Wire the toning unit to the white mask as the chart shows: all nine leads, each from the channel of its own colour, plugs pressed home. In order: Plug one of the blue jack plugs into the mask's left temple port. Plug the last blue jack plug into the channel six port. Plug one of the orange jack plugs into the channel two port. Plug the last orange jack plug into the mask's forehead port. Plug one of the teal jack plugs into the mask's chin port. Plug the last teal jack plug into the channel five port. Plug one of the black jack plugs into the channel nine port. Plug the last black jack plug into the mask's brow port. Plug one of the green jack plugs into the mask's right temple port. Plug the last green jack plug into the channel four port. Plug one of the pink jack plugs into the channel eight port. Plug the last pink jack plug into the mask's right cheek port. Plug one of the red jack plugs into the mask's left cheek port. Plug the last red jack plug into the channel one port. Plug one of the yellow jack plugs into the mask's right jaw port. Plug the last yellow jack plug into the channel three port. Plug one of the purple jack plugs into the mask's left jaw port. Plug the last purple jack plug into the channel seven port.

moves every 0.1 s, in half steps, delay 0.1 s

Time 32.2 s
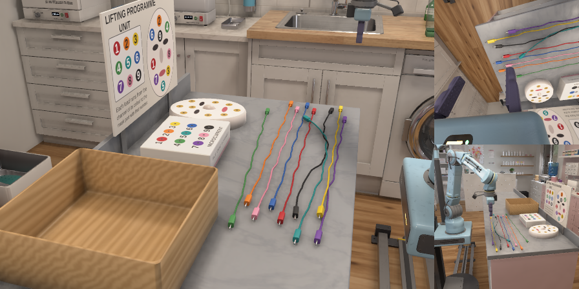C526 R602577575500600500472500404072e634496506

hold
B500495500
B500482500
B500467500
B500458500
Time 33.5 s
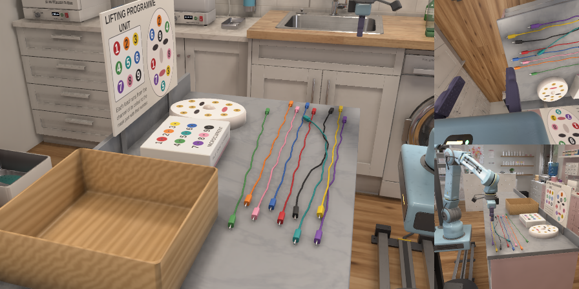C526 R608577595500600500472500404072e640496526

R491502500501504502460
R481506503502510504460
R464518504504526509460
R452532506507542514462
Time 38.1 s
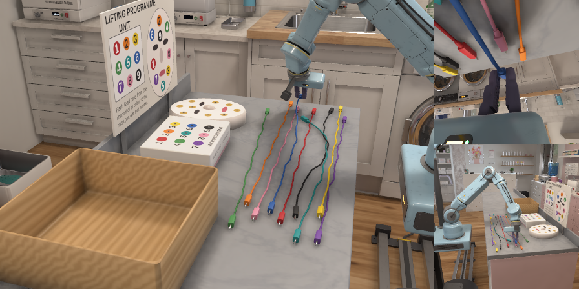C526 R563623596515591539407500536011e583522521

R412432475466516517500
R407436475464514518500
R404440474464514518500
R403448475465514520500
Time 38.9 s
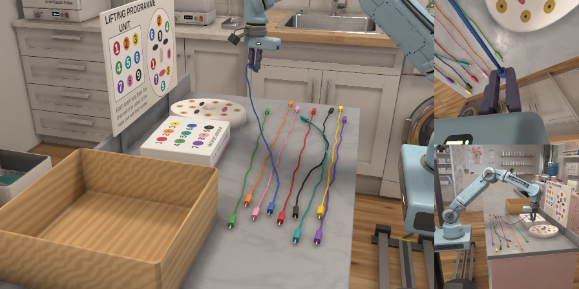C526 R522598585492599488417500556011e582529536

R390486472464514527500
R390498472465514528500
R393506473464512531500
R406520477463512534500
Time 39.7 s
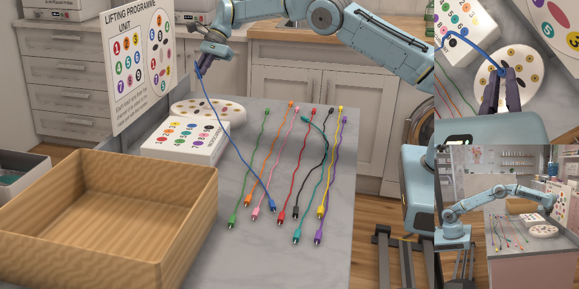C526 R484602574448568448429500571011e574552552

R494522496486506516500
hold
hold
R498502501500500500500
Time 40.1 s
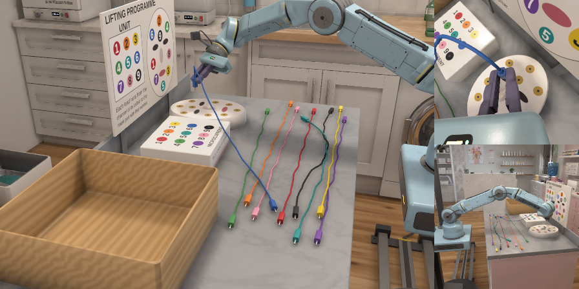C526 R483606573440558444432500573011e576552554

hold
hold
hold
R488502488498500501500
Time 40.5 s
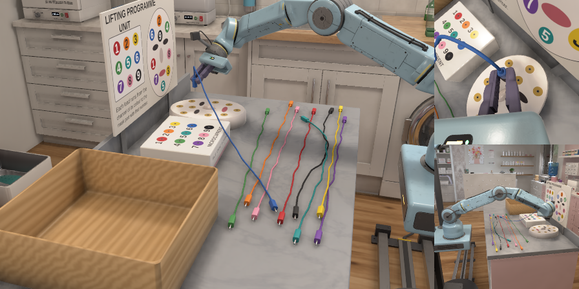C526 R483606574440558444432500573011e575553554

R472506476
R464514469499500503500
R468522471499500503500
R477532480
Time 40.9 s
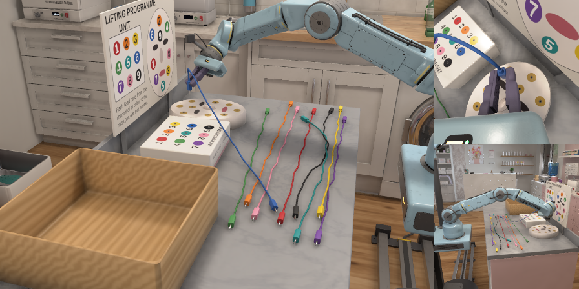C526 R477608568440556444432500573011e572557552

R483540488498500501500
R492540493
R499538498
R500530500
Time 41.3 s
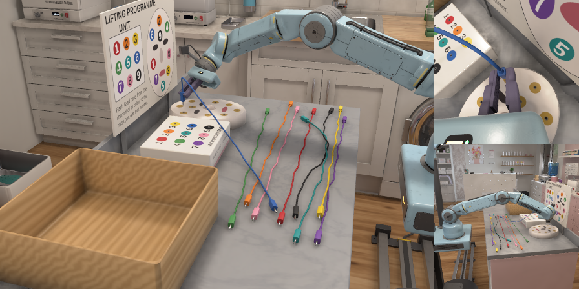C526 R474617566439556443432500573011e570562552

R501524502
R501516502
R500512500
R500510500
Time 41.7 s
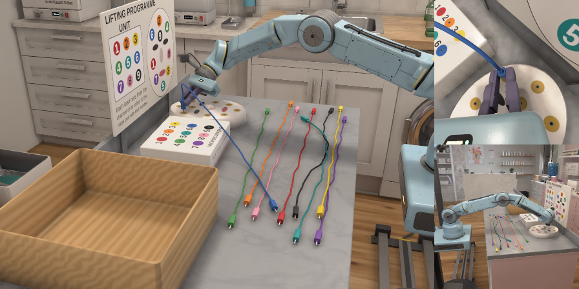C526 R474621566439556443432500573011e569564553

R500512500
R498512501
hold
hold
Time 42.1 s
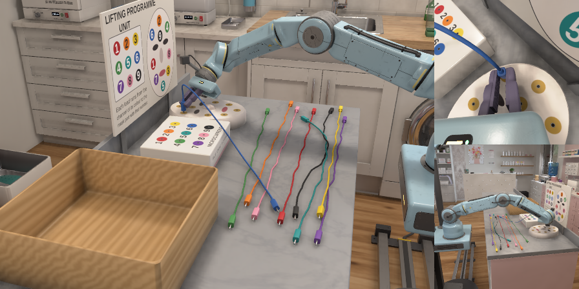C526 R474622566439555443432500573011e569565553

hold
R500510500
R500518500
R498522501
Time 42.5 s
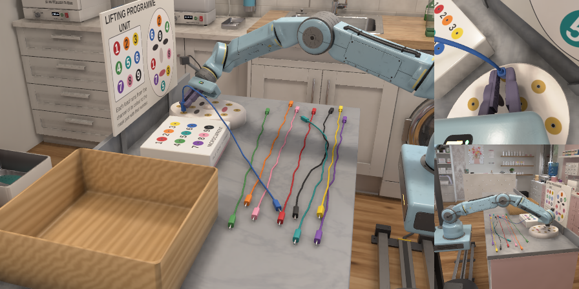C526 R474623566439555443432500573011e569565553

R498526501
R498530501
R500528500
R500530500
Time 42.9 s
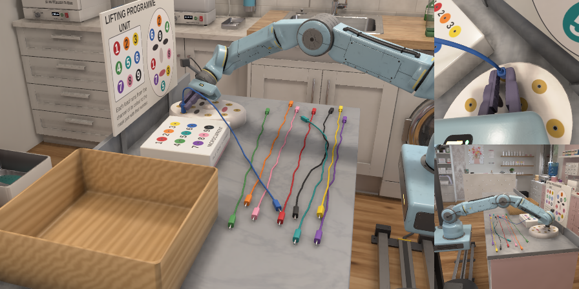C526 R474624566439554443432500573011e569567554

hold
hold
R500514500
R501502502
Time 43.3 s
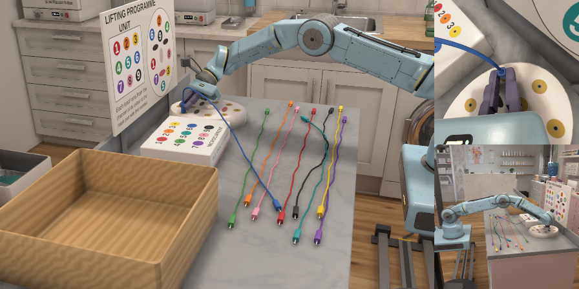C526 R474624566439554443432500573011e569566554

R501498502
hold
hold
R501500502502500499510
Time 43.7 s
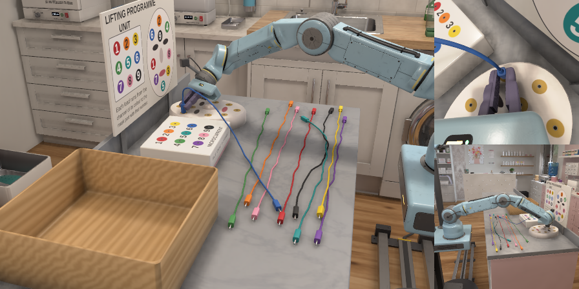C526 R474624566439555443432500573011e569566553

R499502503502500499509
R499502503
R499502503
R504494507
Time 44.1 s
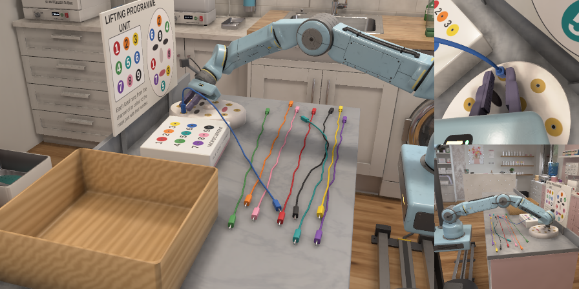C526 R474624567439556443432500573020e569566553

R507490510
R510488511
R512488510
R518478513
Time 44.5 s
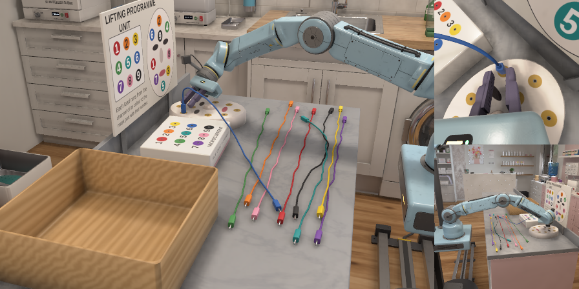C526 R476622569439556443432500573020e570564554

R527464514
R536454500
R537450480500498500500
R536452460502490499500
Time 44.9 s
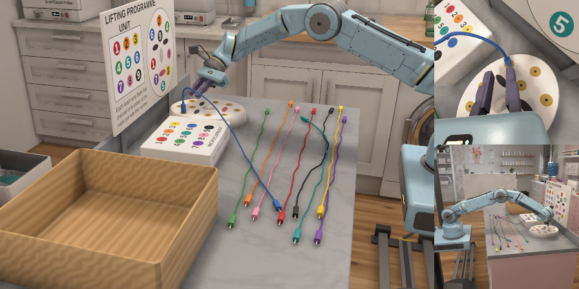C526 R483613569439556443432500573020e575552553

R534460447506478495500
R531468436513460489500
R531474431518444487500
R529480432521438488500
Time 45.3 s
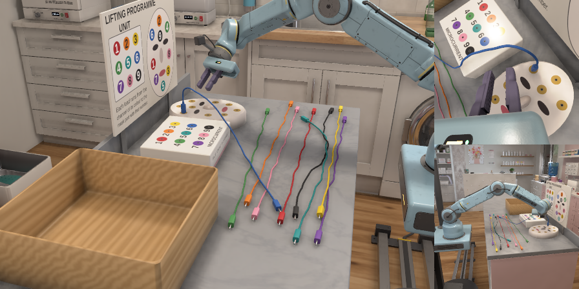C526 R490605556460564435414499551020e576545548

R528480430522438489500
R528480426522436491500
R529484428524436495500
R531486427525436497500
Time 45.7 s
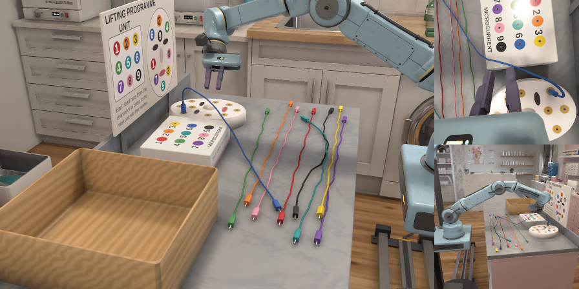C526 R496601541495577436400499507020e572544540

R532486424525436501500
R530488425524436504500
R530490425523436506500
R531490427522438509500
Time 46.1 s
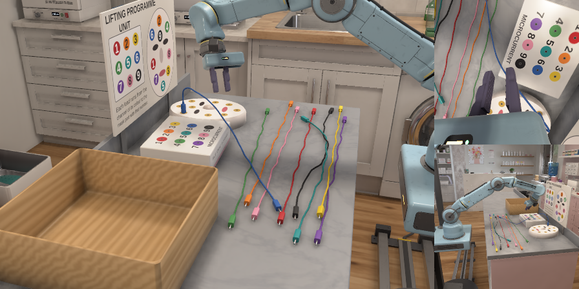C526 R503598525519587454408499461020e571538527

R533492426521436512500
R532492429521438514500
R532494429519438515500
R533494428516438519500
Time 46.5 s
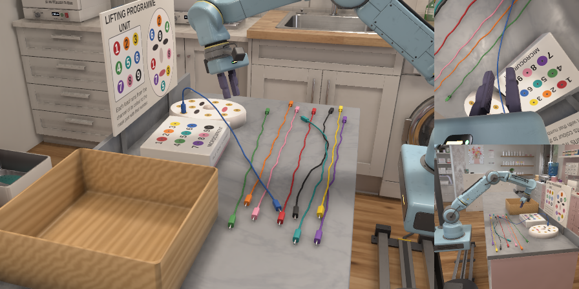C526 R510596509525594479437499423020e577527514

R532496430512438521500
R534498429511438522500
R532500430509440522500
R532500430506438521500
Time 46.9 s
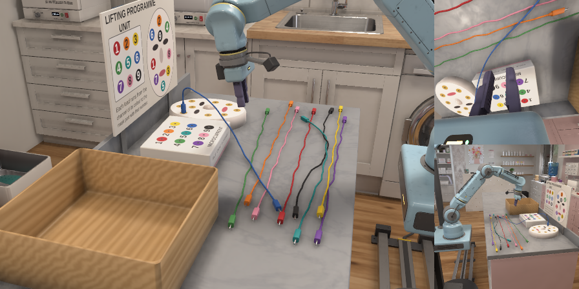C526 R517596494515599496478499402020e586517505

R532502430503438523500
R532508430499438525500
R533512432496438524500
R532514435494438523500
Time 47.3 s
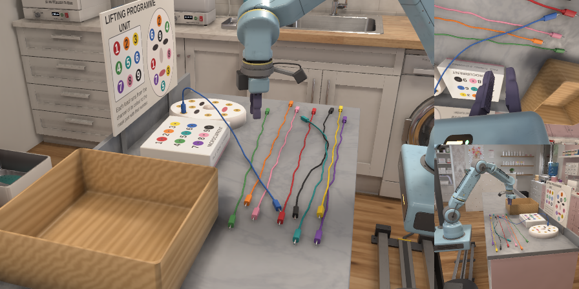C526 R525598479497600499526500403020e596510501

R530520438491440522500
R530528438488438521500
R527536442487438518500
R523546451484440517500
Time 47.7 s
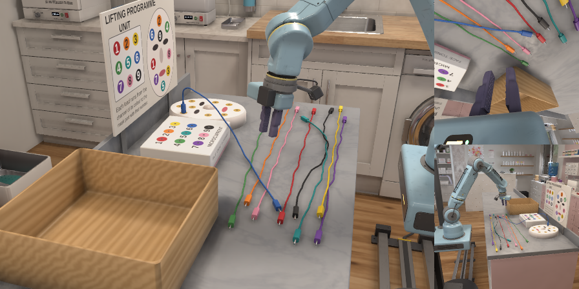C526 R531603465485598487567500426020e600507502

R521556456481438516500
R515562468479440512500
R510568475478438511500
R506564486477438507500
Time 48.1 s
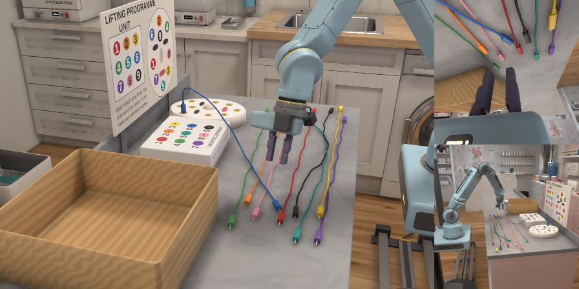C526 R535616457487593466593500464020e590515514

R504558494476438505500
R500546500474440502500e432606610
R499538503477444498500e442608595
R496528504481458498500e459588565
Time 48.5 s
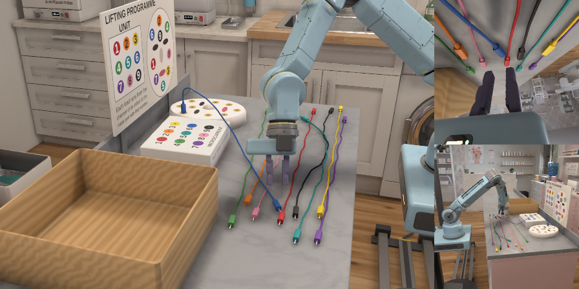C526 R536627456505585447600500509020e576536535

R496516502488474499500e475556535
R500506500495486498500
hold
hold
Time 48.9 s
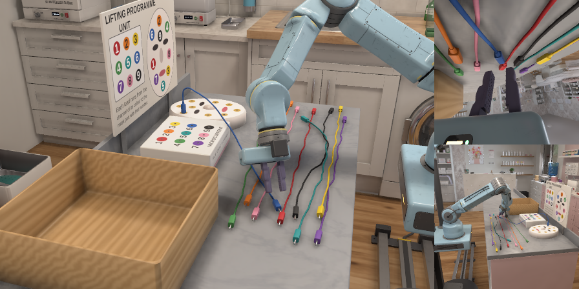C526 R535629456513582444598500522020e572543539

hold
R499510498
R499518494500502500500
R498522492500504500500
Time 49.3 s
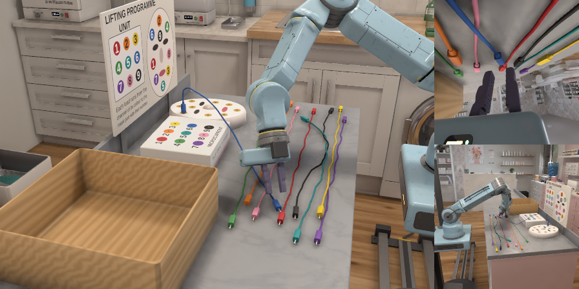C526 R535631456512582444598500521020e571544539

R501522493500504500500
R501520497
R500518500
R500512500
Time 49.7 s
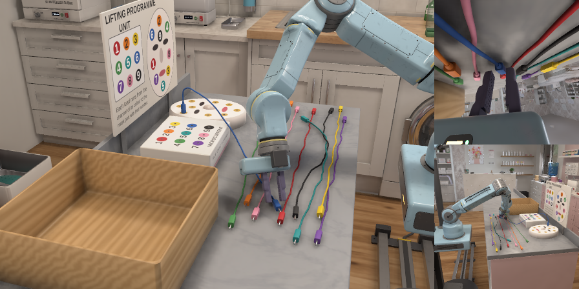C526 R535635455511582444598500519020e570546538

R500508500
R497504499
R496502500500500500480
hold
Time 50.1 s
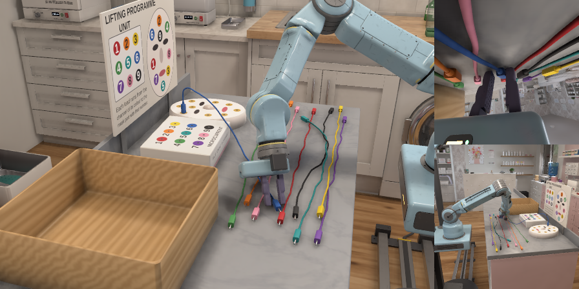C526 R535636455511582444598500519018e569547538

hold
hold
R500498500
R500490504503500501500
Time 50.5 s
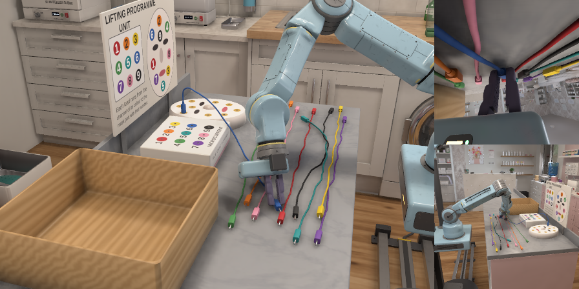C526 R535636455511582444598500519011e569547538

R496478511505500502500
R489462523515500504500
R477446536525500505500
R469432546532498506500
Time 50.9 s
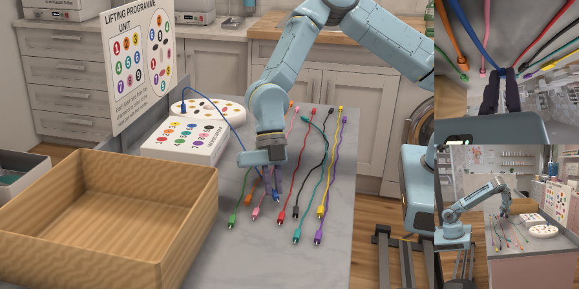C526 R532628460509588453598500519011e574538534

R460422558537498506500
R454424565539500507500
R451428567542500508500
R447432569542498508500
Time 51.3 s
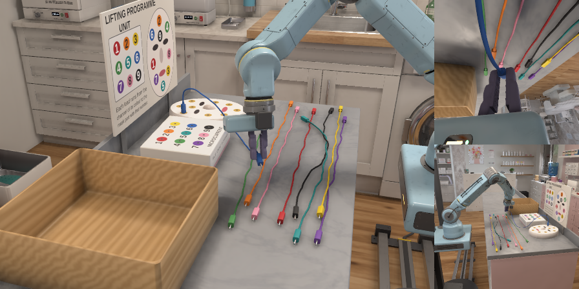C526 R523612473504598480598500520011e581524524

R446436571542498508500
R443444575545498509500
R442452576545500509500
R436460583547500510500
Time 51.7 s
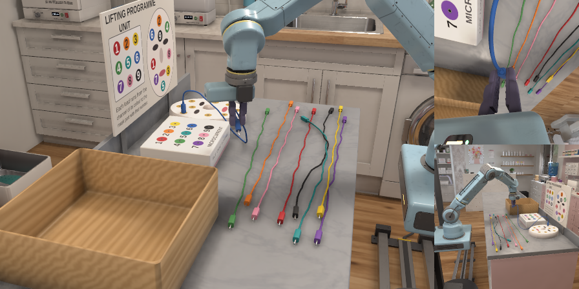C526 R510600489497599511598500521011e582521515

R435470586547498510500
R434482584547498510500
R435492581548498512500
R442502576550498511500
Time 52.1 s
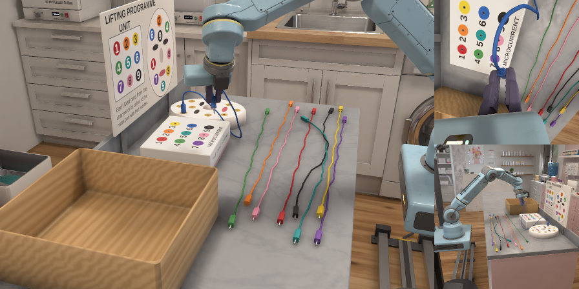C526 R496595508490589545598500522011e577526507

R450510565550500511500
R462522550553498512500
R477530534550498511500e472536462
R490528516535498507500
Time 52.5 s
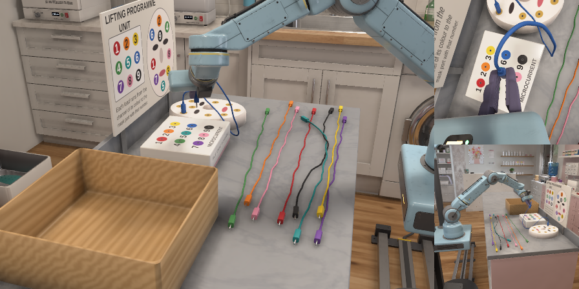C526 R488598519483566573597500522011e571533499

R495522509522500505500
R499510503513500503500
hold
hold
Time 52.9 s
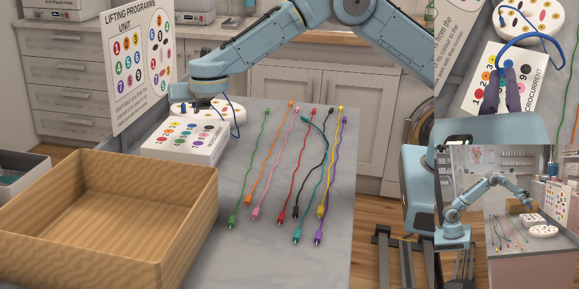C526 R488601520482557580597500522011e569536496

hold
hold
R495504518
R491506536
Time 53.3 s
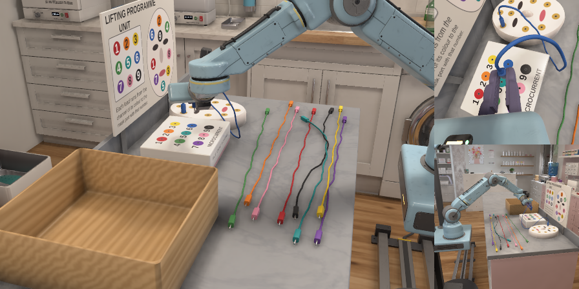C526 R487601521482557580597500523011e569536497

R488514544502500499500
R490520538
R492530529
R495538521
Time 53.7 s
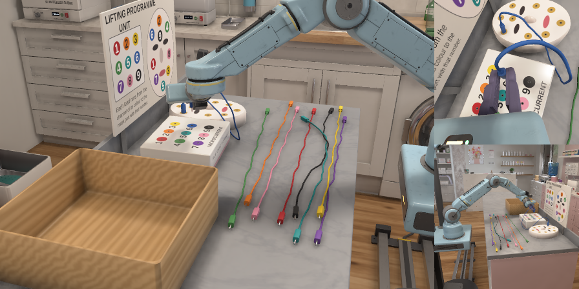C526 R485606529482557580597499522011e566539501

R497540508
R501538502
R502530499
R500522500
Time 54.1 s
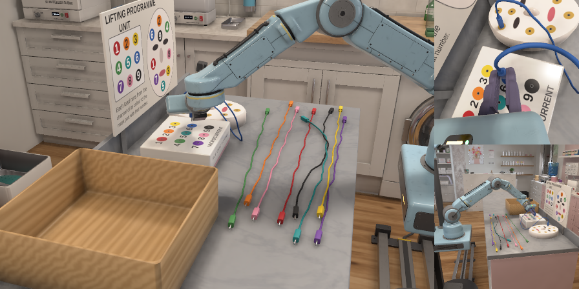C526 R485614530482557580597499522011e564543501

R500516500
R500512500
R500512500
R500518500
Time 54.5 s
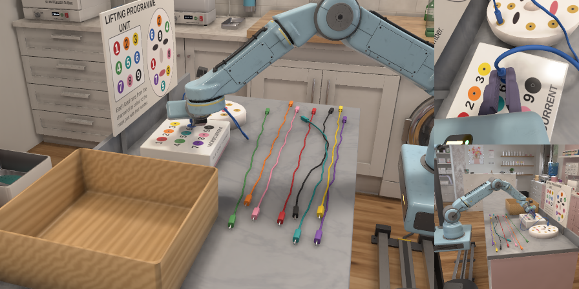C526 R485616530482557580597500523011e563545501

R500524500
R500526500
R499530503
R499530503498500496500
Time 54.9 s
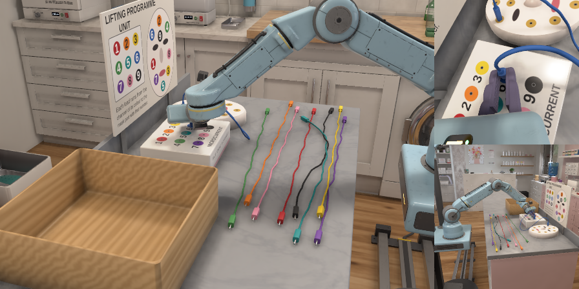C526 R485619530481555581597500522011e562546500

R501528502
hold
R500528500
hold
hold
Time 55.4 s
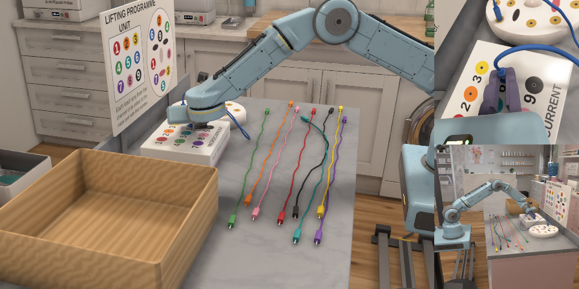C526 R485619530481555582597500523011e562547500

R500514500e498504514
R500500500
R500498500
hold
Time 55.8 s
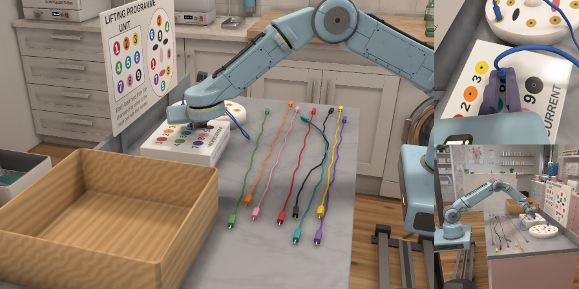C526 R485619530482556581597499523011e563546502

R502498499
hold
hold
R502500499500500500510
R502502499500500500509
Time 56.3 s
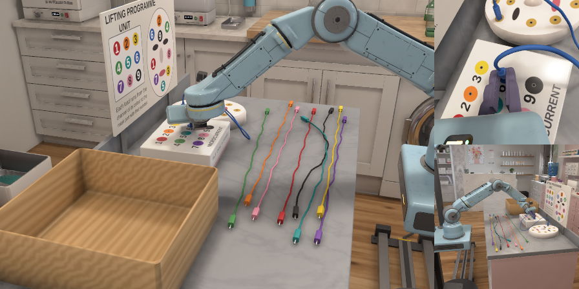C526 R485619530482557580597499523013e563546502

R503500501
R504500500
R505494493
R505490487
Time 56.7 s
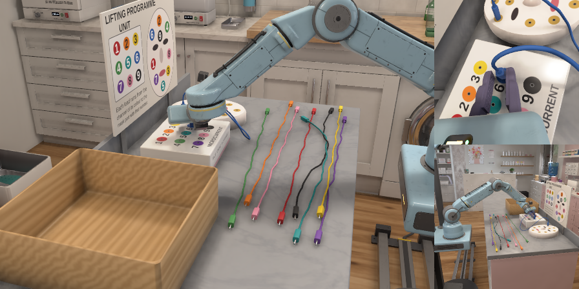C526 R486618530482557580597499523020e563545502

R505484482497500499500
R506478477492502497500
R509460464478508495500
R515440450463512494500
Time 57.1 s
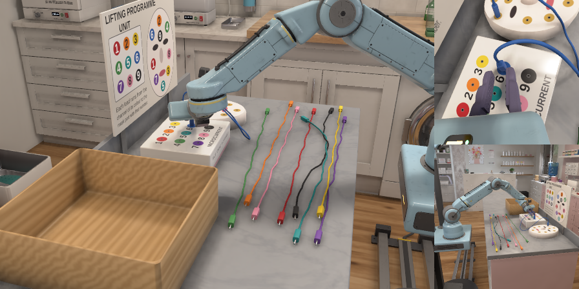C526 R487613524485563576598499520020e565541501

R525422434454516494500
R538420419452516493500
R550440404450516494500
R560464392446518495500
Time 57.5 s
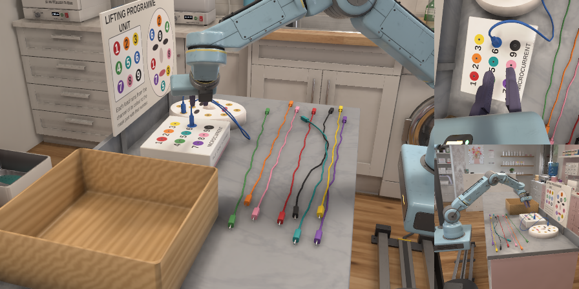C526 R495597507496586551600500509020e573530503

R564488386447518497500e532464524
R565502383448518499500
R562518387449516501500
R561538389447518502500
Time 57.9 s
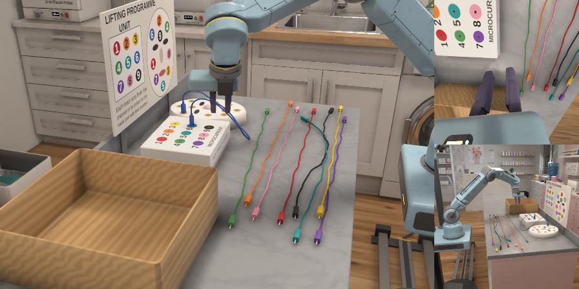C526 R509597482500599515600500497020e580523508

R556562401448518503500
R549584413446518504500
R535594436447518506500
R524590459448518508500
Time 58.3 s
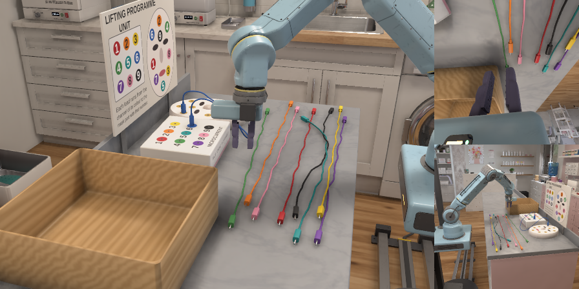C526 R519613464496597477599500484020e580525518

R514578475450518511500
R507564488454516511500
R504546494464512509500
R502528499476508505500
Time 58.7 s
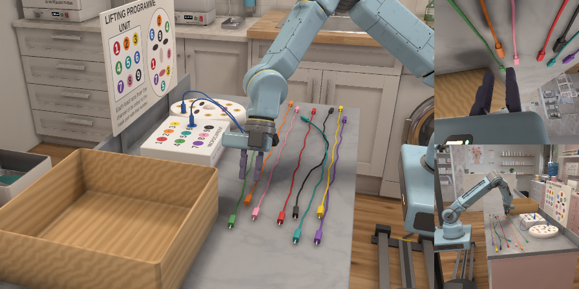C526 R521627460486585449596500473020e576535533

R502514499488504504500
hold
hold
hold
